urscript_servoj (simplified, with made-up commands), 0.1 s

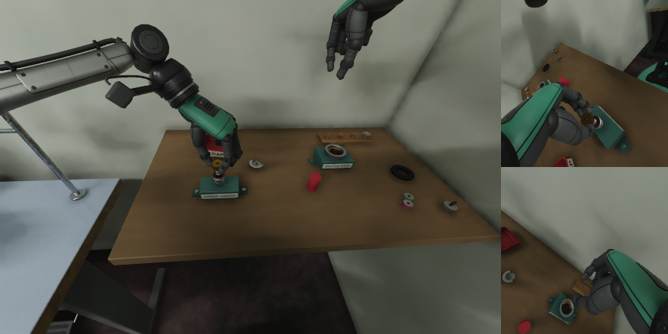R joints 106 53 -58 98 -108 97 -142, 566 -247 1119, 0 0 -100, 100 0 0, 15, tips 15 25 124, 15 68 125, 6 44 74, -10 40 66, -22 39 60. L joints 106 31 -85 86 123 -77 -58, 490 4 955, 1 2 -100, 38 93 2, 16, tips 14 -30 124, 24 -61 126, 6 -62 125, -10 -40 65, -21 -39 59. Torso joints 181. Base. Camera 178 -13 1230, 72 -13 -68, -15 -99 3
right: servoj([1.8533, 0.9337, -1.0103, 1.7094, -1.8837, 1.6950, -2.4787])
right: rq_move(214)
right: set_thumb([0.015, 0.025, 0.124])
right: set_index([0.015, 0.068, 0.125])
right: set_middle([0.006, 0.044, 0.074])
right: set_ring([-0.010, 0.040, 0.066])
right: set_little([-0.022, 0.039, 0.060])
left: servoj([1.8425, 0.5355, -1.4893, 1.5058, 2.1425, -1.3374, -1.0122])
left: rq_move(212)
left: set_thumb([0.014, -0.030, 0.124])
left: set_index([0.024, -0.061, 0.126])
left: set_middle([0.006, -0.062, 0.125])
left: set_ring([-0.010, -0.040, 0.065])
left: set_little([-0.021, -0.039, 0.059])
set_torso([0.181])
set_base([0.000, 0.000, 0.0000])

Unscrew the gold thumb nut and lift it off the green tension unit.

right: servoj([1.8567, 0.9337, -1.0089, 1.7075, -1.8830, 1.6974, -2.4807])
right: rq_move(213)
right: set_middle([0.006, 0.044, 0.075])
right: set_ring([-0.009, 0.040, 0.066])
right: set_little([-0.021, 0.039, 0.059])
left: servoj([1.9303, 0.6748, -1.5799, 1.7532, 1.9526, -1.0449, -0.4487])
left: rq_move(254)
left: set_thumb([0.017, -0.053, 0.116])
left: set_index([0.022, -0.048, 0.122])
left: set_middle([0.006, -0.053, 0.121])
left: set_ring([-0.010, -0.041, 0.062])
left: set_little([-0.020, -0.039, 0.056])
set_torso([0.180])
set_base([0.000, 0.000, 0.0001])
